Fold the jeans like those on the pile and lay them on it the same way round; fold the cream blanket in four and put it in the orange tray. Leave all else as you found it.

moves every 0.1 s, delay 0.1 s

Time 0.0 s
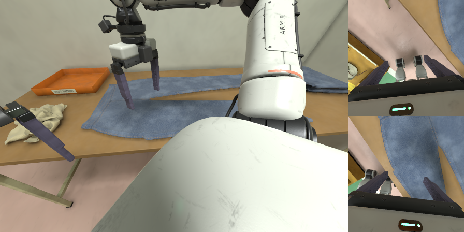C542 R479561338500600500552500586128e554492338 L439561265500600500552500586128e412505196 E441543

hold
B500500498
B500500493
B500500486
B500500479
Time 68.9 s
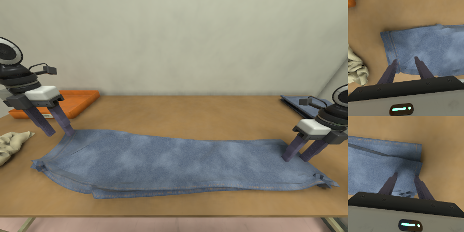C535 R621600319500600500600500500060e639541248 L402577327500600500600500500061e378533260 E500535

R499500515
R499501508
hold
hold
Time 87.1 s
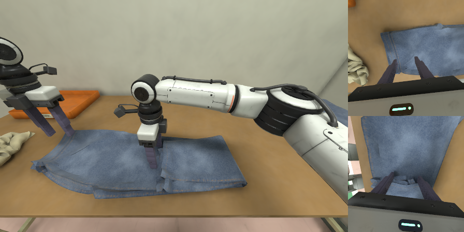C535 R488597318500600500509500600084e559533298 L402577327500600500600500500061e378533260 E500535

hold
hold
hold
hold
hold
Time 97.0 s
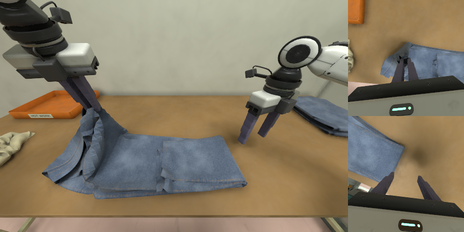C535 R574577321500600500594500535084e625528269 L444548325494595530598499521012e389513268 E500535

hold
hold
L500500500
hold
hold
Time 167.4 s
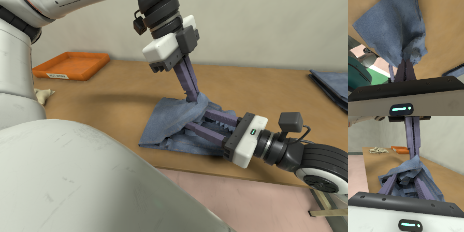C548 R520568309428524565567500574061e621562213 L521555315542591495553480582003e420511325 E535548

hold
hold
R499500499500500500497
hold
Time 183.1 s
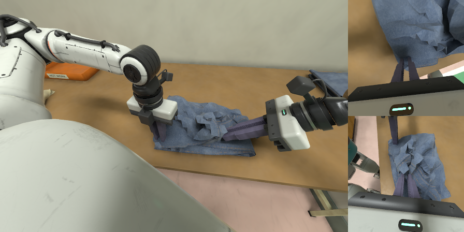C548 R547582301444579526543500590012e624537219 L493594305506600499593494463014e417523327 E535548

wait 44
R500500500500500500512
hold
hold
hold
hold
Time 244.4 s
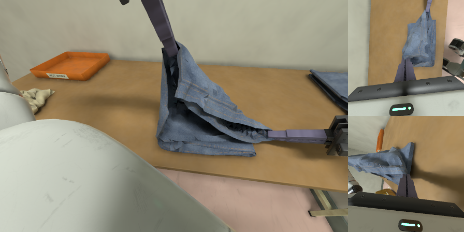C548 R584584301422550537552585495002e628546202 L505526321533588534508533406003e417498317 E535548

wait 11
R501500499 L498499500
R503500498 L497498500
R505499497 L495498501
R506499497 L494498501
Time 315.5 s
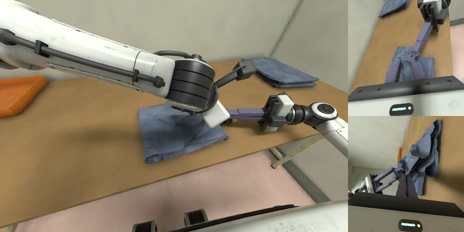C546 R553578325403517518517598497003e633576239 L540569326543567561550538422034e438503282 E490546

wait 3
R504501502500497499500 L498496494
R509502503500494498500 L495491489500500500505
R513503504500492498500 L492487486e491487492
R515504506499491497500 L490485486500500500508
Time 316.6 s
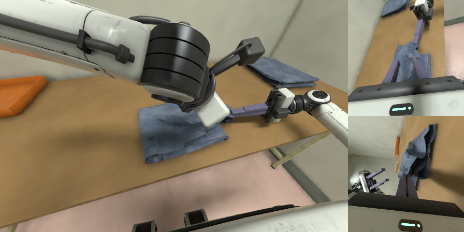C546 R562580328403523498523597501003e632572255 L532559319541570559549538422046e432496277 E490546

R509505504500494498500 L487487511496500506500
R509505504500494498500 L486487515496501506503
R508504503500494498500 L487489518496501505500
R506504502500495498500 L488491521497500504500
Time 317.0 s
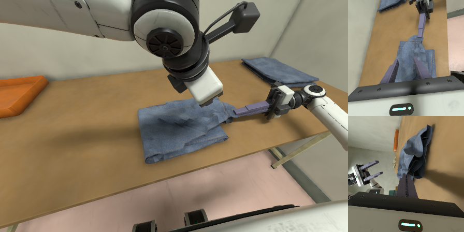C546 R566582330404526488526597503003e629572263 L527553325535576554545537419053e429495276 E490546

R504503501500496498500 L491492519498500503500e500500500
L493495514499500502500
R501501500501499500500 L496497508
L498499503500499501503
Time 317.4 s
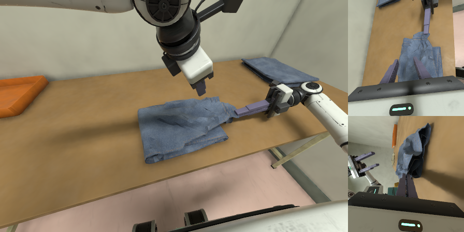C546 R567583330405527485527596505003e627572266 L523551332533579552543537418053e429495276 E490546

R500500501500500500500 L500500500
L501500499500500500500
L500500500
hold
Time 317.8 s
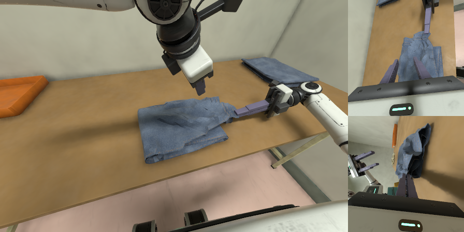C546 R567583330405527485527596505003e627572266 L523551332532579552544537418056e429495276 E490546

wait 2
R499498501500500500511
R498496503500500500525
R498495502
R498494501500500500537
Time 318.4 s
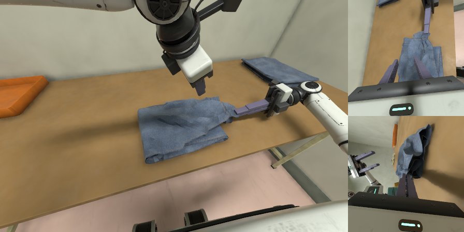C546 R566582331405527484527596504003e627572267 L523551332532579552544537418056e429495276 E490546

R498492500
R498493500
R499496500
hold
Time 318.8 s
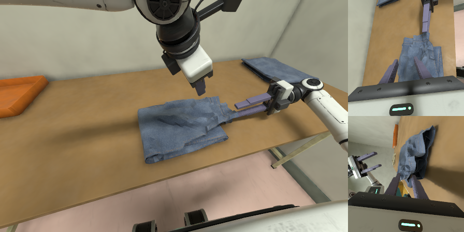C546 R566579331405527485527596504040e627571267 L523551332532579552544537418056e429495276 E490546

hold
R504496500500500500507
R509492501500500500521
R513492503
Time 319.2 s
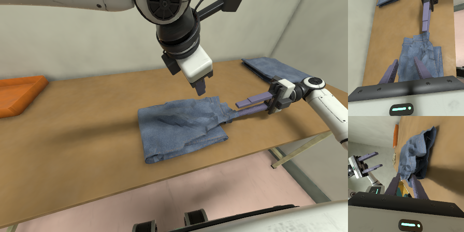C546 R567577331405527485527596505040e627570267 L523551332532579552544537418056e429495276 E490546

R515494504500500500540
R513497505500502500528e503493501
R510502506500504501518
R505506506500505501500
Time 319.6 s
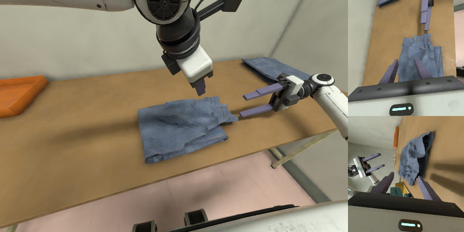C546 R573576333405527487527596504096e628568268 L523551332532579552544537418056e429495276 E490546

R500509505500504501500
R496509503
R494507501
hold
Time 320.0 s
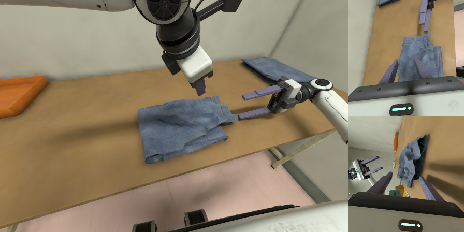C546 R572580335404526491526597503096e628570267 L523551332532579552544537418056e429495276 E490546

hold
hold
R497500499
R493500499
R489500499
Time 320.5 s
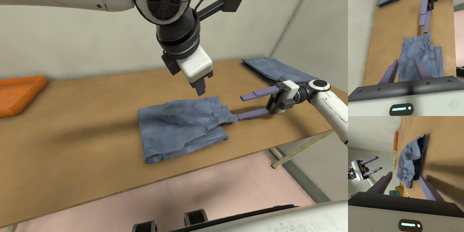C546 R571580334404526491526597503096e628570266 L523551332532579552544537418056e429495276 E490546

R487501499
R486501498
R486501498
R486500498
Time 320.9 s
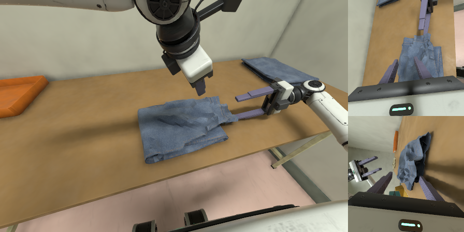C546 R565580334404526491526597503096e628572265 L523551332532579552544537418056e429495276 E490546

R486500498
R487501498
R488501498
R491500498
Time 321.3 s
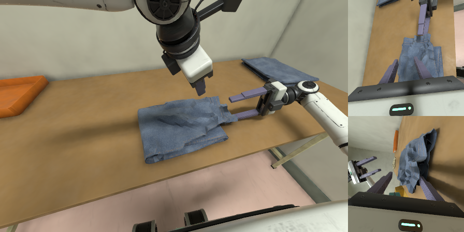C546 R559580333404526491526597503096e627573265 L523551332532579552544537418056e429495276 E490546

R494500499
hold
R499500500
hold
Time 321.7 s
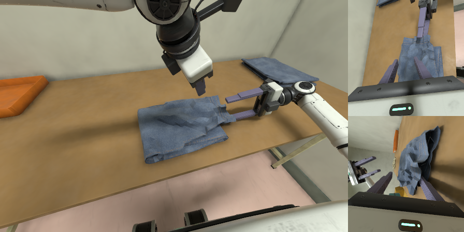C546 R557580333404526491526597503096e627573264 L523551332532579552544537418056e429495276 E490546

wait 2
R501501499500500500485
R501502499500500499469
R502503498
R502503498500500499461
R502503498
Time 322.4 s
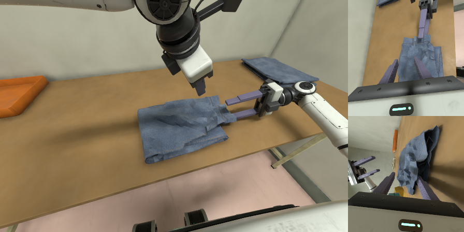C546 R558582332404527491527596503056e628573264 L523551332532579552544537418056e429495276 E490546

R502503499500500499485
R502503499500500499500
R502503498500500499485
R503503498500500499500
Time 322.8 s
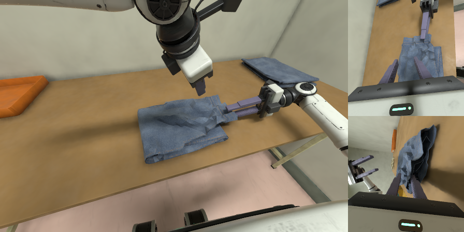C546 R558583331405529491528596503025e628573263 L523551332532579552544537418056e429495276 E490546

R503503498500500499481
R503502499500500498500
R502502499
hold
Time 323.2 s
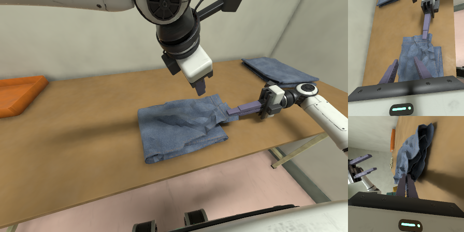C546 R560584331405531491531595503005e629572262 L523551332532579552544537418056e429495276 E490546

hold
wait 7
R499499500 L499500500 B500500499
R498499500 L498500500 B500500497
R498500501 L498500500500499500500 B500500495
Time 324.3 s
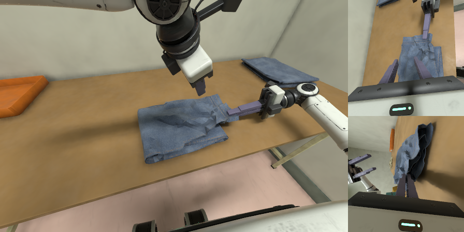C546 R559584331405531491531595503005e629572262 L523551332532579552544537418056e429495276 E490546

R497500501500499500500 L497500500 B500500493
R496500501 L496500501500499500500 B500500490
R495500502500498500500 L494500501500499500500 B500500488
R493500503 L493500500500498500500 B500500487
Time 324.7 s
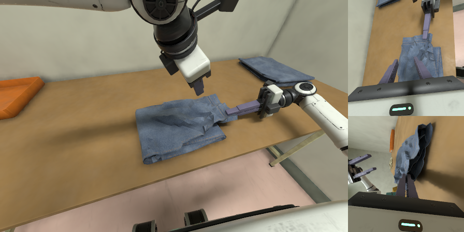C546 R558584331405531490531595503005e628573264 L522551332531579553545537419056e428495276 E490546

R491500504500498500500 L491500501500498500500 B500500486
R489500504500497500500 L489500501500497500500 B500500484
R488500504500497500500 L487500501500497500500 B500500482
R487500504500497500500 L487500501500497500500 B500500481
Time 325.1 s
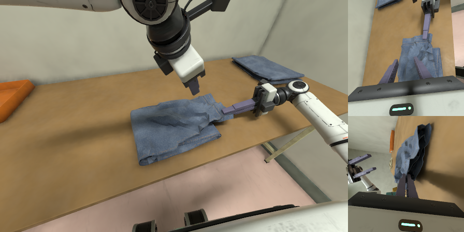C546 R554584333406531486530595505005e624575268 L517551332530579554548537420056e425495275 E490546

R486500505500497500500 L486500501500497500500 B500500480
R484500505500496500500 L484500501500496501500 B500500479
R483500505500496500500 L483500500500496501500e491496493 B500500478
R483500505500496499500 L483500500500496500500e490496493 B500500477
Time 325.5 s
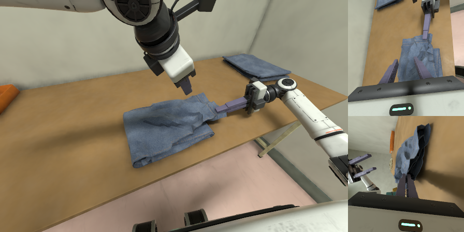C546 R547584335407530481530595506005e619576274 L511551333526579556552537423056e421495273 E490546

R482499506500496500500 L482500500500495500500 B500500476
R481500506500496500500 L481500500500495500500 B500500476
R480500505500496500500 L481500499500496500500 B500500476
R479499504501496500500 L480500498500496500500 B500500476
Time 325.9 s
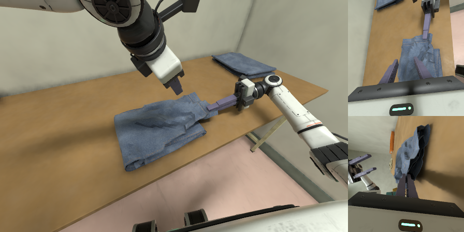C546 R539584338408531475530595508005e612577281 L503551333523579557557537427056e416494271 E490546

R479500504500495500500 L480500498499495500500 B500500476
R480500504500495500500 L480500498499495500500 B500500477
R480500504500495500500 L480500498500495500500 B500500478
R479500503500496500500 L480500498500495500500e490498490 B500500478
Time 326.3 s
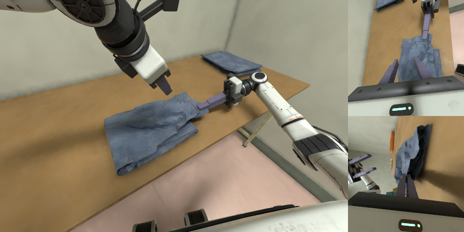C546 R531584339410530469529595510005e605577287 L495551332519579558562536430056e411495267 E490546

R480500503500496499500 L482500498500495500500 B500500479
R481500502500496499500 L483500497500496501500 B500500480
R481499501500496500500 L482500496500496501500 B500500481
R483500502500496500500e486494509 L483500496500496500500 B500500483
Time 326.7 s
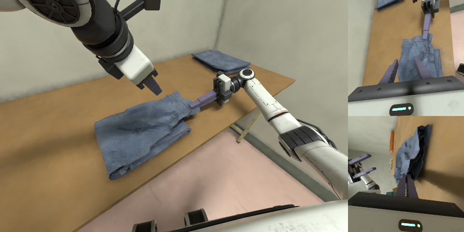C546 R522584340412531463529595512005e598576293 L487551331515579560566537435056e407494264 E490546

R484500502500497500500e487494509 L485500497500496500500 B500500485
R484500501501497500500e487496508 L486500497500496500500 B500500486
R486500501501497500500 L487500497500497500500 B500500487
R487500500500497500500 L489500497500498500500 B500500489
